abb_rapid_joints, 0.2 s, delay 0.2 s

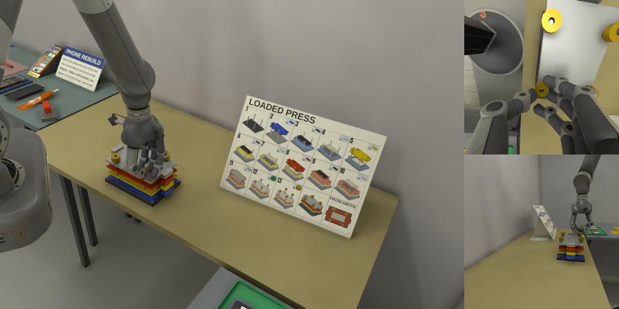R joints -52 33 -18 130 15 23 -27, 396 221 117, 3 -4 -100, 79 61 0, 13, tips 0 -20 174, 30 11 177, 0 17 178, -30 -5 171. Torso joints 857. Base. Camera 231 -630 794, 37 72 -58, 91 -41 7
MoveAbsJ [-51.7,32.7,-17.9,129.8,14.9,22.7,-26.6], vmax, fine, tool0;
g_MoveTo 13.3;
Set_thumb [0.0,-19.6,174.0];
Set_index [30.3,10.6,177.1];
Set_middle [0.0,17.0,177.6];
Set_ring [-30.3,-5.0,171.5];
Set_torso [856.6];
Set_base [0.0,0.0,0.0];

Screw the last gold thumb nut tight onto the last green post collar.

MoveAbsJ [-62.5,35.6,-30.2,129.2,28.4,30.2,6.7], vmax, fine, tool0;
g_MoveTo 0.0;
Set_thumb [0.0,2.4,163.5];
Set_index [30.3,-3.4,170.8];
Set_middle [0.0,1.1,171.3];
Set_ring [-30.3,-5.1,170.7];
Set_base [0.1,0.0,0.0];
